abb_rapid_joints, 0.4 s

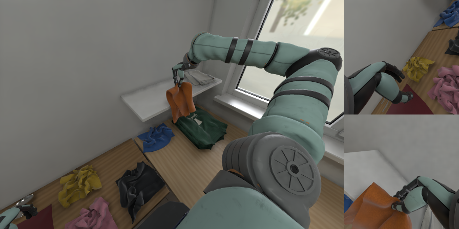R joints 115 107 -103 113 109 -66 49, 441 -408 1286, 6 0 -100, 100 0 6, 5, tips 14 23 106, 21 39 104, 4 42 106. L joints 41 81 -58 137 59 -71 86, 373 241 1054, 0 0 -100, -98 20 0, 36, tips 13 -15 104, 17 -64 105, 3 -63 105. Torso joints 392. Base. Head -40 40. Camera 64 -55 1533, 58 -49 -65, -64 -77 1
T_ROB_R: MoveAbsJ [114.6,107.1,-103.2,113.0,108.6,-66.0,48.8], vmax, fine, tool0;
T_ROB_R: g_MoveTo 4.9;
T_ROB_R: Set_thumb [13.8,23.0,105.6];
T_ROB_R: Set_index [21.2,38.7,104.5];
T_ROB_R: Set_middle [3.9,42.1,106.1];
T_ROB_L: MoveAbsJ [41.2,81.0,-57.7,137.2,58.7,-71.2,86.3], vmax, fine, tool0;
T_ROB_L: g_MoveTo 36.0;
T_ROB_L: Set_thumb [12.9,-15.0,104.0];
T_ROB_L: Set_index [17.5,-63.8,104.8];
T_ROB_L: Set_middle [3.1,-63.5,105.2];
Set_torso [391.6];
Set_base [0.0,0.0,0.0];
Set_head [-40.0,40.1];

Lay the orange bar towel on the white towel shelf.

T_ROB_R: MoveAbsJ [114.3,99.1,-109.6,105.1,102.5,-54.0,46.4], vmax, fine, tool0;
T_ROB_R: g_MoveTo 0.5;
T_ROB_R: Set_thumb [13.6,44.9,98.5];
T_ROB_R: Set_index [16.8,30.0,99.8];
T_ROB_R: Set_middle [3.5,35.8,102.1];
T_ROB_L: MoveAbsJ [41.2,81.0,-57.7,137.2,58.6,-71.2,86.3], vmax, fine, tool0;
T_ROB_L: g_MoveTo 36.2;
T_ROB_L: Set_thumb [13.0,-14.9,104.0];
T_ROB_L: Set_middle [3.0,-63.6,105.2];
Set_base [-0.1,0.0,0.0];
Set_head [-39.9,40.1];
